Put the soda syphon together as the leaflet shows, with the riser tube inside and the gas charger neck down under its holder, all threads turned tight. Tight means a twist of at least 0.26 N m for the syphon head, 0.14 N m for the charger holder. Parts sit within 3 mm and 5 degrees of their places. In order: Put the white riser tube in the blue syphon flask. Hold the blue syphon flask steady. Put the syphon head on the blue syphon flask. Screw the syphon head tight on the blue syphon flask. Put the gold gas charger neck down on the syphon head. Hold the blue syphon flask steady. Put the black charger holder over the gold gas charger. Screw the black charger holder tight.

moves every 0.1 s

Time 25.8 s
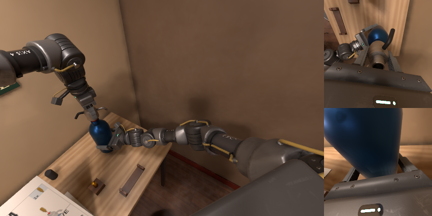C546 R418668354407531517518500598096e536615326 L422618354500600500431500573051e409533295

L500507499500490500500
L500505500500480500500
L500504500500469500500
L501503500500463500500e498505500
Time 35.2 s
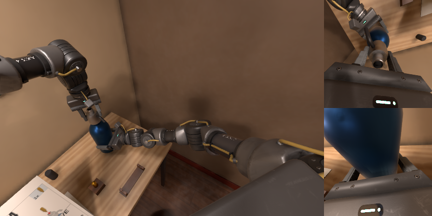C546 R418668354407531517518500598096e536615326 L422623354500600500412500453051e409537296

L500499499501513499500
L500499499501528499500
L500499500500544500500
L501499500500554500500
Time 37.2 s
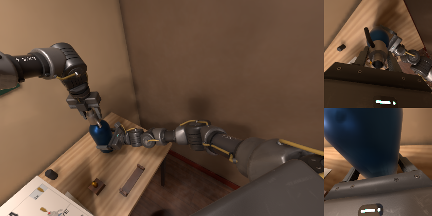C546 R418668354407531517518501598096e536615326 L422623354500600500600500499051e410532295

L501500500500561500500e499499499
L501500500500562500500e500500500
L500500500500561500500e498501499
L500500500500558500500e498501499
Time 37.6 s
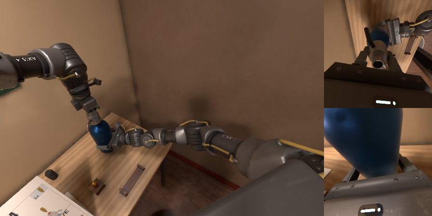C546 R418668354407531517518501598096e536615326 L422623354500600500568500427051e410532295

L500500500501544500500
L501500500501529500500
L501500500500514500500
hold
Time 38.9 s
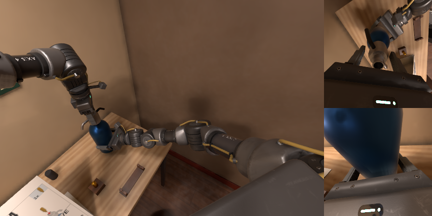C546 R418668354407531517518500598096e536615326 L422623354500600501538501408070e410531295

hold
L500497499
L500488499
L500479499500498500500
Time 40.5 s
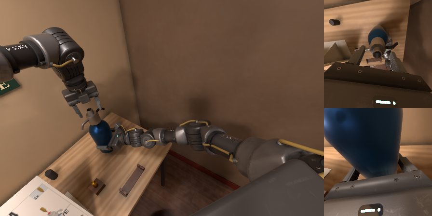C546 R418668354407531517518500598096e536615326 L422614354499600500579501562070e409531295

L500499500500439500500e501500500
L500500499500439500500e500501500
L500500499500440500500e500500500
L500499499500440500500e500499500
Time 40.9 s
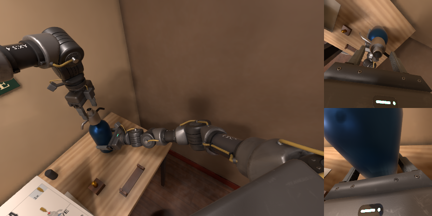C546 R418668354407531517518500598096e536615326 L422614354500600499510501599070e410530295

L500499500500439500500e500500500
L500500500500440500500e500501500
L501500500500440500500e500500500
L501500500500440500500e500500500
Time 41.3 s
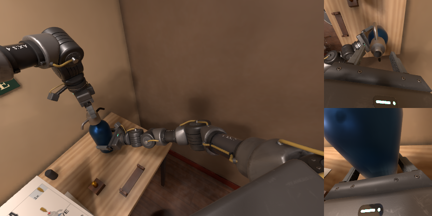C546 R418668354407531517518500598096e536615326 L422614354500600499436501577070e410531295

L500503499500439500500e498502500
L500508499500442500500e497505500
L500515499500457500500
L500521500500473500500
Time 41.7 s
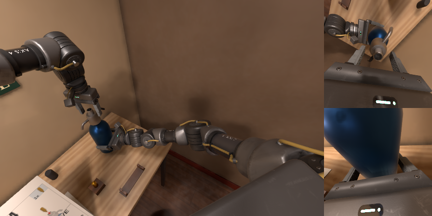C546 R418668354407531517518500598096e536615326 L422618354500600500401500511070e409532295

L501520499500488500500
L500515499500496500460
L500508499500500500460
L500502500500500500460
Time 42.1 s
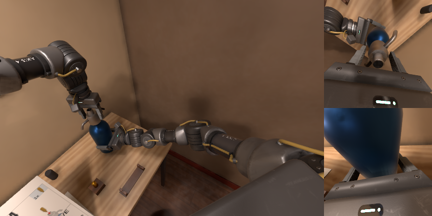C546 R418668354407531517518500598096e536615326 L422623354501600499400501504067e408537296

L501499500500500500460
L501499500500500500460
L501499500501501500490
L501499500501503500490
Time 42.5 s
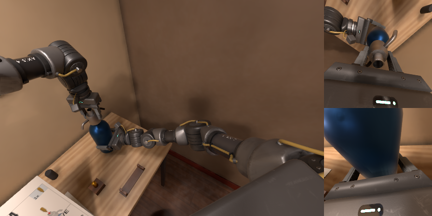C546 R418668354407531517518500598096e536616326 L422623354500600500400500504052e409537296

L500499500500514500490
L500500500500528500500
L501500500500546500500
L501500499500558500500e504486498
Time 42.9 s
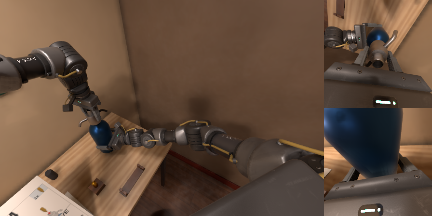C546 R418668354407531517518500598096e536615326 L422623354500600499411500546052e409536296

L500500499500563500500
L500500499500564500500e502493499
L500500500500565500500e501499500
L500500500500565500500e500501500
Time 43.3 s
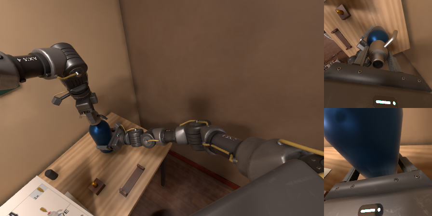C546 R418668354407531517518500598096e536615326 L422623354500600499476501597052e410532295

L500500500500566500500e500501500
L500500500500566500500e499502500
L500500500500565500500
L500500500500565500500e499498499
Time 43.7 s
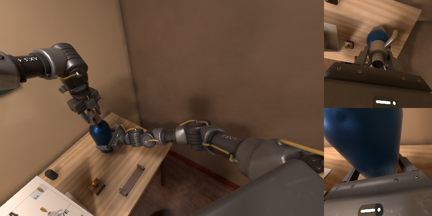C546 R418668354407532517518501598096e536615326 L422623354500600499550501586052e411532296

L500500500501565500500e498501500
L500500500500566500500
L500500501500566500500e499499499
L501500500500565500500e498500499
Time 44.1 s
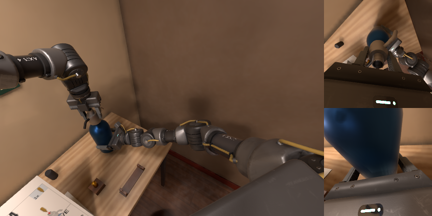C546 R418668354407531517518501598096e536615326 L422623354499600500600501507052e411532295

L500500500500565500500e498502500
L500500500500565499500e498499499
L500500500500565499500e498500499
L501500500500566500500e499502500
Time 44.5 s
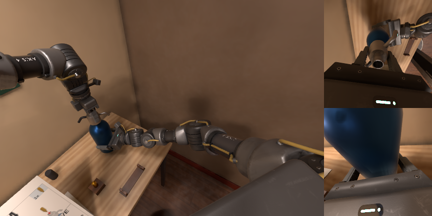C546 R418668354407531517518501598096e536615326 L422624354500600500570500429052e410532295

L501500500500566500500e499502500
L501500500500563500500e499501500
L500500500500549499500
L500500500500531500500
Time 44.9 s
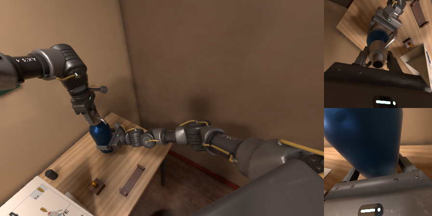C546 R418668354407531517518501598096e536616326 L422624354500600500504500400052e410532295

L501500500500514500500
hold
hold
hold
L500500500500500500518
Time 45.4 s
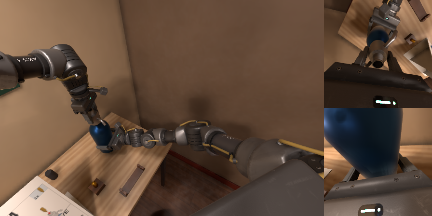C546 R418668354406531517518501598096e536616326 L422624354500600500496500400052e410531295

hold
hold
hold
L500500499
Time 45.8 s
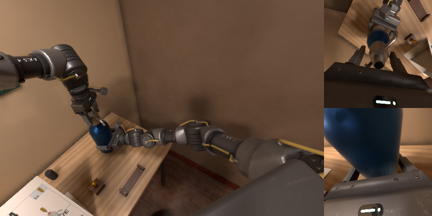C546 R418668354407531517518500598096e536616326 L422624354500600500496500400070e410532295

hold
L500498499
L500488500
L500478500501498500500
L501474500501490500500
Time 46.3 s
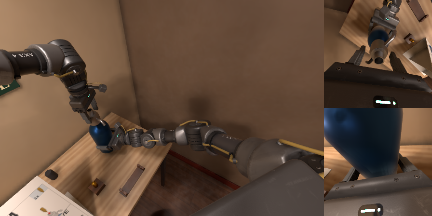C546 R418668354407531517518500598096e536616326 L422619354500600501498501400070e410529295

L500478499500478500500
L500488499500462500500
L500495500500448500500
L500499499500441500500
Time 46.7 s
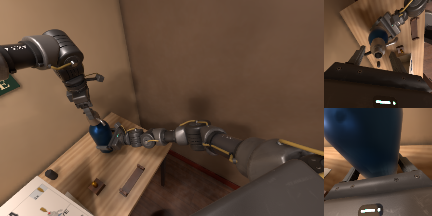C546 R418668354407531517518500598096e536615326 L422615354500600501549501413070e409528294

L500500499500439500500
L500500499500439500500e499506501
L500500499500439500500e501500500
L500499500500438500500e502498500
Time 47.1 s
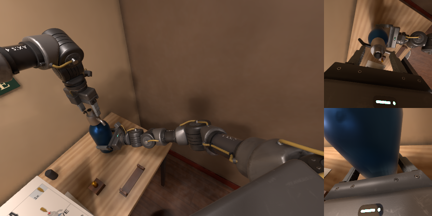C546 R418668354407531517518500598096e536615326 L422615354500600500594501466070e409531295

L500499500500439500500e501500500
L501500500500438500500e501501500
L500500499500439500500e501499500
L500499499500438500500e501498500
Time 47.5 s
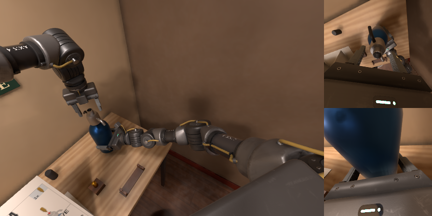C546 R418668354407531517518500598096e536615326 L422614354500600500585500553070e409531295

L500499499500438500500e501499500
L501499500500439500500e501500500
L500500500500439500500e500501500
L500500500500439500500e500500500
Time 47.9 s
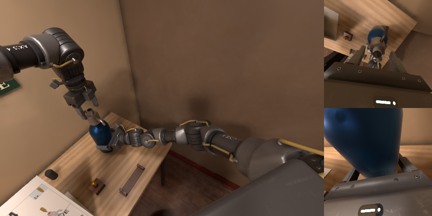C546 R418668354407531517518500598096e536615326 L422614354500600500519500598070e410530295

L500500499500439500500e499501500
L501500499500439500500e499501500
L501499499500439500500e500499500
L500500499500439500500e500499500
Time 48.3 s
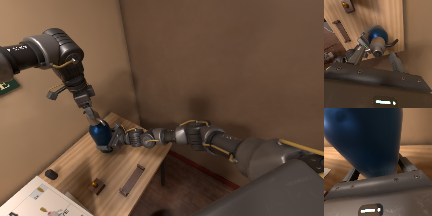C546 R418668354407531517518500598096e536615326 L422614354500600500442500582070e409531295

L500499499500439500500e500501501
L500500500500439500500e499502500
L500500500500439500500e500500500
L500503499500438500500e499501500
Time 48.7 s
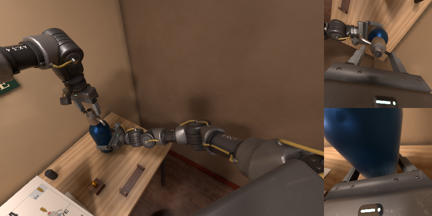C546 R418668354407531517518500598096e536615326 L422615354500600500401500515070e409531295

L501507499500441500500
L501516499500456500500
L500521500500474500500e497515502
L500520500500488500500
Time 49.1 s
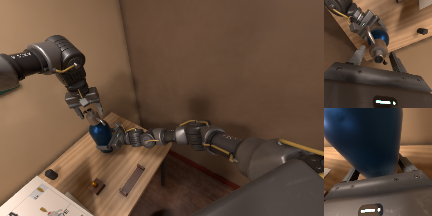C546 R418668354407531517518500598096e536615326 L422621354500600500407500463070e408536295

L500514499500496500460
L501508499500500500460
L500503500500501500460
L500500500500500500460
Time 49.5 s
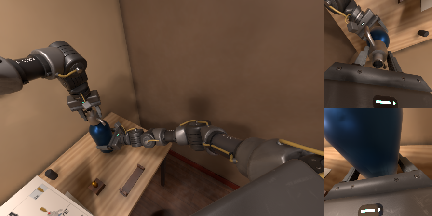C546 R418668354407531517518500598096e536615326 L422624354500600500408500461051e408538296

L501500500500500500490
L501500500501500500490
L501500500501500500490
hold
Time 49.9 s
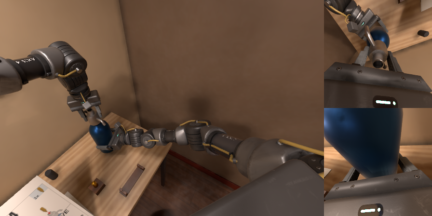C546 R418668354407531517518500598096e536615326 L422624354500600500408500461051e408538296

hold
hold
hold
L500500500500513499500
L500500500500528499500
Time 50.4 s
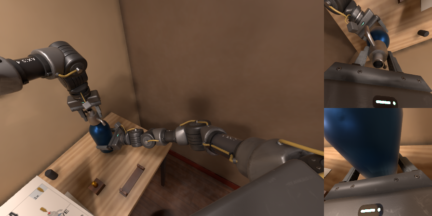C546 R418668354407531517518500598096e536615326 L422624354500600500408500462051e408538296

L501500500500544499500
L501500500500554500500
L501500500500559500500
L500500500500561499500
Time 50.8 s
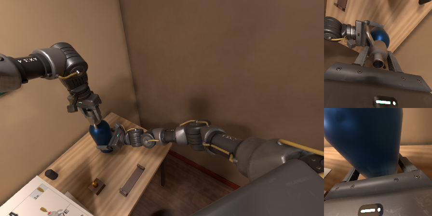C546 R418668354407531517518500598096e536615326 L422624354500600499404500530051e410534296

L500500499500562499500e501494499
L500500499500561500500e499501500
L501500500500561500500
L500500500500561500500e500500500
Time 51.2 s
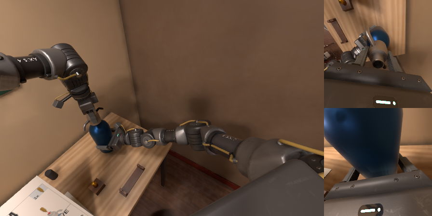C546 R418668354407531517518501598096e536615326 L422624354500600499456500590051e410533295

L500501500500561500500e500500500
L500501500500561500500e499502500
L500501500500561500500e500501500
L500501500500562500500e500500500
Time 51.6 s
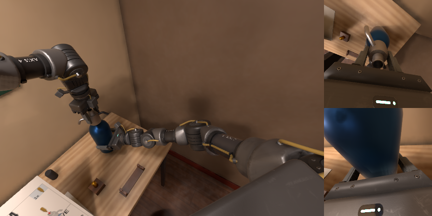C546 R418668354407531517518501598096e536615326 L422624354500600500535501594051e410533296

L500501500500561500500e499501500
L500501500500561500500e499501500
L500501500500561500500e500500500
L500501500500561500500e499499499
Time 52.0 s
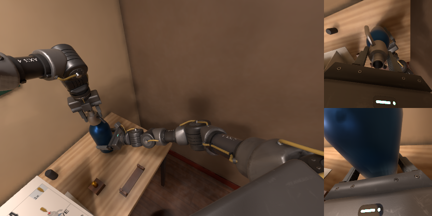C546 R418668354407531517518501598096e536615326 L422624354500600500592500539051e410533296

L500501500500560500500e500500500
L500501500500561500500e499502500
L500501500500562500500e499501500
L500501500500562500500e500500500
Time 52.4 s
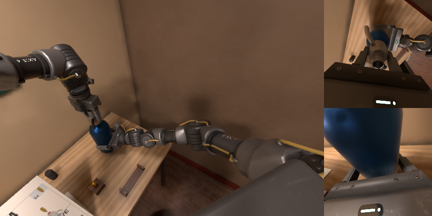C546 R418668354407531517518501598096e536615326 L422624354500600500592500460051e410533295

L500501500500561500500e500500500
L501500501500558500500e500502500
L501500501500541500500
L501500500501523500500
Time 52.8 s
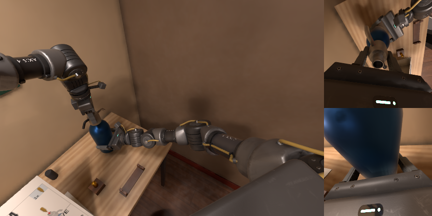C546 R418668354407531517519501598096e536616326 L422624354500600500543500410051e410533295

hold
hold
L500500501500502500500
hold
